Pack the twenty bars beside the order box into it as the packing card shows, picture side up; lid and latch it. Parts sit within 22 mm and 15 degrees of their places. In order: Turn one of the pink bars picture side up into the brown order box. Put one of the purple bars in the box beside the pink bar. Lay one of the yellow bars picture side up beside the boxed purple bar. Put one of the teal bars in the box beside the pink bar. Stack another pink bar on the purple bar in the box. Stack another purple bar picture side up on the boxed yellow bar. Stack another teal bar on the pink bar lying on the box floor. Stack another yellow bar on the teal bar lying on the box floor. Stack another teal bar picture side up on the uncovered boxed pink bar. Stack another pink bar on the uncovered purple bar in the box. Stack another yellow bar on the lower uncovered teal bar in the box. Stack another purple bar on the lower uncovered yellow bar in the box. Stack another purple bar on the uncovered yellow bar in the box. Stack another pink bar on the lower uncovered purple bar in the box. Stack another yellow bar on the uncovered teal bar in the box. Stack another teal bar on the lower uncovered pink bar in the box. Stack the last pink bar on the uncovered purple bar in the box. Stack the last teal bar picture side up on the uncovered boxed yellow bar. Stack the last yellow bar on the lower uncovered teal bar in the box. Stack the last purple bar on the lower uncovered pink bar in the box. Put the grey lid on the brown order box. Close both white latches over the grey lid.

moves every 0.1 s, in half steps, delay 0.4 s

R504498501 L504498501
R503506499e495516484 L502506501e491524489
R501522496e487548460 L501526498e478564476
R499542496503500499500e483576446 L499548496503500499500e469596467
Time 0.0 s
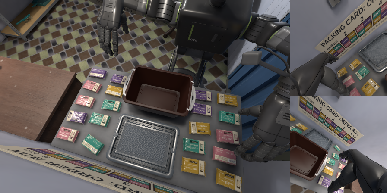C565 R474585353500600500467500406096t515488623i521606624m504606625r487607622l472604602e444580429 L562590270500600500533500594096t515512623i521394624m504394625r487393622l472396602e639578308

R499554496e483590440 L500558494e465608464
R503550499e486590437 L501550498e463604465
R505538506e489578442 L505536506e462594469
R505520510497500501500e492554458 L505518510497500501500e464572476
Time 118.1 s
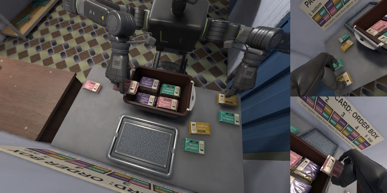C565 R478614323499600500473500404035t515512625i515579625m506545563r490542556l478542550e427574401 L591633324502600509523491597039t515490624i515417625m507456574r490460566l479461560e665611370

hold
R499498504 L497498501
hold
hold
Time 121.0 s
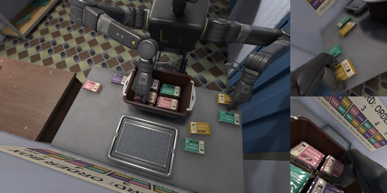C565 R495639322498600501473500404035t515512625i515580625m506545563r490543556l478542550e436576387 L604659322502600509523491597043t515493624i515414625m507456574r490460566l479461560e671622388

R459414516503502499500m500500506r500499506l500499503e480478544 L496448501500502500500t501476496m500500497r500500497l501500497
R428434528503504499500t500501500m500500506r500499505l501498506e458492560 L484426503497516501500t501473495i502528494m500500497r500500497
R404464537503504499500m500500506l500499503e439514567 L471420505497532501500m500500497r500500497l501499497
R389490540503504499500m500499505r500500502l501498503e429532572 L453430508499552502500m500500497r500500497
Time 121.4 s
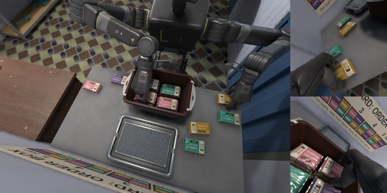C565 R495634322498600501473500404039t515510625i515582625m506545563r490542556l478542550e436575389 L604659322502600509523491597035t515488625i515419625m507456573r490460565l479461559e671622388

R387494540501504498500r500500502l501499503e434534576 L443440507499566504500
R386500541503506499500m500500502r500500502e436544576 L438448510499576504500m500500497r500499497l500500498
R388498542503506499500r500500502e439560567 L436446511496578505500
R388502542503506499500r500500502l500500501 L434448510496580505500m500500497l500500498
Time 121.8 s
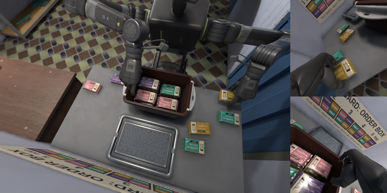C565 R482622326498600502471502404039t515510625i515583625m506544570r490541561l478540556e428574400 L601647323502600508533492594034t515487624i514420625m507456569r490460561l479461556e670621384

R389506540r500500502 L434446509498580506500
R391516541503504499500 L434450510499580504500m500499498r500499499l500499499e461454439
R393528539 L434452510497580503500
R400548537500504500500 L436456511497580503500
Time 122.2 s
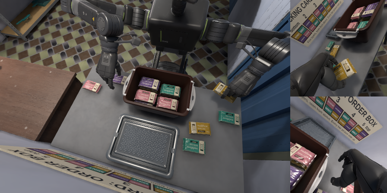C565 R460621334500600503467503406039t515510625i515583625m506543574r490541564l479539559e415583415 L589636324504600505575494566034t515487625i514420625m507456565r490460558l479460553e667615375

R409562534500502500500 L436462511497578503500i504527495r500499499l500499499
R419576529 L434468510497578501500
R431582526 L434474510497580501500e417468425
R447574521500502500500 L434480510497580501500e414470433
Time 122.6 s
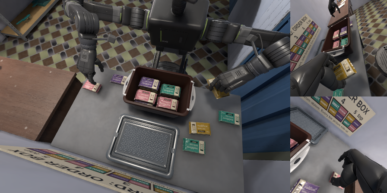C565 R440624341501600505465505406039t515510625i515583625m506543574r490541566l479539559e406596430 L577628326503600502597497523035t515487625i514420625m507455563r490459557l479460552e660606363

R464556516 L434484510497580501500e402474433
R482530509 L436490511496580499500e396480438
L436496509496580499500e390486444
L436498509494580498500e387486454
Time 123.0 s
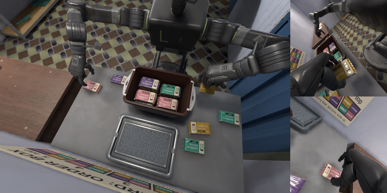C565 R420640348502600505464505407039t515510625i515583625m506543574r490541566l479539559e403608442 L562620327502600499592498462035t515487625i515420625m507455563r490458556l478458551e646600348

L436498511494580498500e381490460
L436498511494578498500e379490470
L438500510497576497500e381494479
Re501494498 L444498510496568499500e396490490
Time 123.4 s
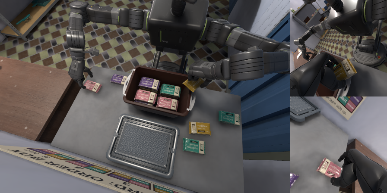C565 R415648350502600505463505407039t515510625i515583625m506543574r490541566l479539559e403613446 L548618329501600496558496418035t515487625i515420625m507455563r490458556l478458551e626595336

L456500507496556499500e419474504
L469494505496540499500e448456519
R503498503 L482500505498528499500e461460517
L491498503498516499500e479474512
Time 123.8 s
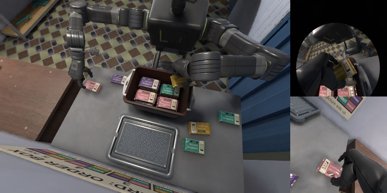C565 R415647350502600505463505407039t515510625i515583625m506543574r490541566l479539559e403612446 L535618331499600493506493400035t515487625i515420625m507455563r490458556l478458551e602593330

hold
L502494501499500502500
hold
hold
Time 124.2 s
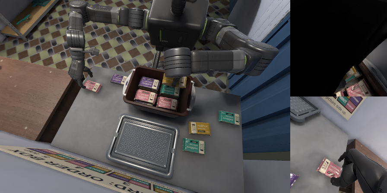C565 R415647350502600504463505407039t515510625i515583625m506543574r490541566l479539559e403612446 L527618332498600492474491404035t515487625i515420625m507455563r490458556l478458551e589586332

hold
hold
R504496501 L505498504
hold
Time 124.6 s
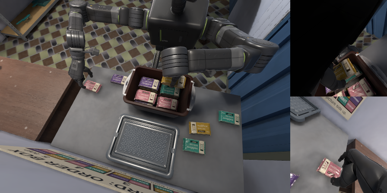C565 R415648350502600505463505407039t515510625i515583625m506543574r490541566l479539559e403611446 L527619332497600492472491404035t515487625i515420625m507455563r490458556l478458551e589585332

R504496499
Lt500473495r499499499
hold
hold
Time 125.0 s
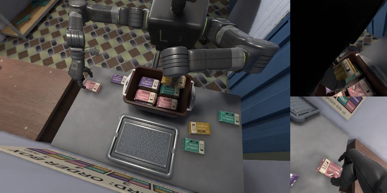C565 R415648350502600505463505407039t515510625i515583625m506543574r490541566l479539559e403611446 L527619332497600492472491404035t515487625i515420625m507455563r490458556l478458551e589585332

L502512501
L502532501499500497500
L502556501
L502568501t503473495e504532487
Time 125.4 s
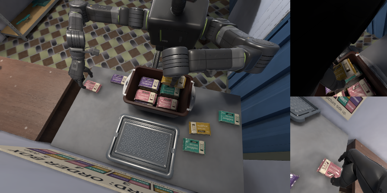C565 R415648350502600505463505407039t515510625i515583625m506543574r490541566l479539559e403611446 L527619332497600492472491404035t513487624i515420625m507455563r490457556l478458551e589586332

L502564501e506528489
L502554501e501526490
L501540503e502516494
R503496503 L503530503500500500500e497514495
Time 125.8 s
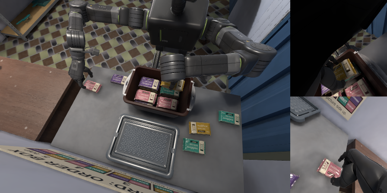C565 R415648350502600505463505407039t515510625i515583625m506543574r490541566l479539559e403611446 L527627332499600491472491404035t513487624i515420625m507455563r490457556l478458551e589589330

L504514501
hold
hold
hold
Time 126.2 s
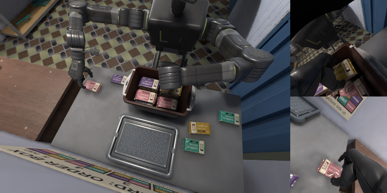C565 R415647350502600505463505407039t515510625i515583625m506543574r490541566l479539559e403612446 L527638331499600491472491404035t513487624i515420625m507455563r490457556l478458551e591594329

Lt503480497i502521497
Lt501493500i501507500
Lt500501500i500499500
L501490503t499501500i500499500
L501472503t499501500i500499500
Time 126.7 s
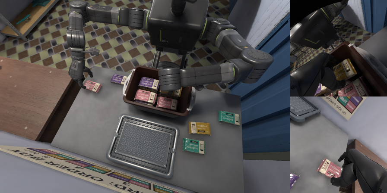C565 R415648350502600505463505407039t515510625i515583625m506543574r490541566l479539559e403611446 L527640331499600491472491404035t513487624i515420625m507455563r490457556l478458551e591595328

L503450499500498500500t500502500i500499500
L507428490500486500500m500500501r500500501l500500501e501470511
L510420480502470501500t501501500m500501505r500501504l500501504e509466511
L515440465503450503500m500500506r501503505l500501503e524476510
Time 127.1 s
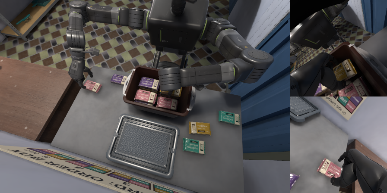C565 R415647350502600505463505407039t515510625i515583625m506543574r490541566l479539559e403611446 L527638331499600491472491404038t513489625i515418626m507455563r490457556l478458551e591595328

L520468452503434503500m500500506r500502506l501502505e541494504
L525484443503422503500t501499500m500500506r500500504l501500503e553500504
L523488440503418503500m500501505r500500504l500500503e553502504
L523486440503416503500r500500502l500500502e554496509
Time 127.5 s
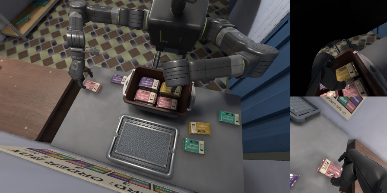C565 R415647350502600505463505407039t515510625i515583625m506543574r490541566l479539559e403612446 L528625329499600492486492401039t514490625i515417626m507456566r490458558l478459553e591589330

L523486442503418503500r500500502
L525488441503418503500r500500502
L525492441503418503500l501500501e554498515
L525498441501418504500e555492519
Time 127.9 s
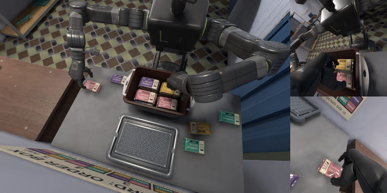C565 R415647350502600505463505407039t515510625i515583625m506543574r490541566l479539559e403612446 L532622317501600495539495408038t515490625i515417626m507456573r490460564l478460557e601588331

L525500443501416503500l500501501
L525504443499418502500l500501501
L523510442499416502500e541492522
L522514444499418502500e534484524
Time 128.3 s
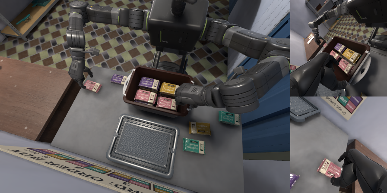C565 R415647350502600505463505407039t515510625i515583625m506543574r490541566l479539559e403612446 L536620305501600499584498445038t515490625i515417626m507456574r490460566l479460559e612588334

L524518445499418502500e526480523
L524522445499416502500e516474522
L524526445500416500500e503472518
L521524446500418500500e494486505
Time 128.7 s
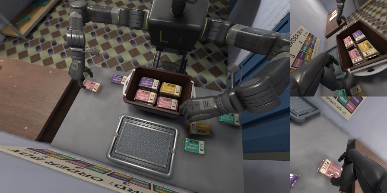C565 R415648350502600505463505407039t515510625i515583625m506543574r490541566l479539559e403612446 L541622293501600500600499501038t515490625i515417626m507456574r490460566l479461560e622586338

L521526446498416499500e489500494
L522528444498416499500e481504488
L521530448498420499500e471502485
L517546453498430499500e467510479
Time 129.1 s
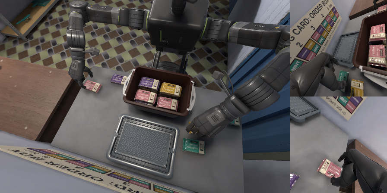C565 R415647350502600505463505407039t515510625i515583625m506543574r490541566l479539559e403612446 L545627281500600501583500555038t515490625i515417626m507456574r490460566l479461560e626581343

L513566464500444500500
L509574478500466500500
L505560491500484500500e493532481
L504536501e499528485
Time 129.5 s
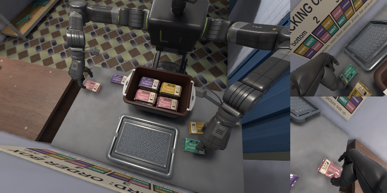C565 R415647350502600505463505407039t515510625i515583625m506543574r490541566l479539559e403612446 L549633270500600500540500591038t515490625i515417626m507456574r490460566l479461560e623581341

Le502518492
hold
hold
L502498501
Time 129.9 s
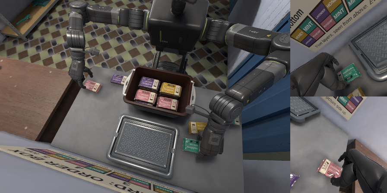C565 R415647350502600505463505407039t515510625i515583625m506543574r490541566l479539559e403612446 L550646265500600501520499598038t515490625i515417626m507456574r490460566l479461560e619586337

hold
hold
L502498501
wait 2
L501512503t500503500i500496500
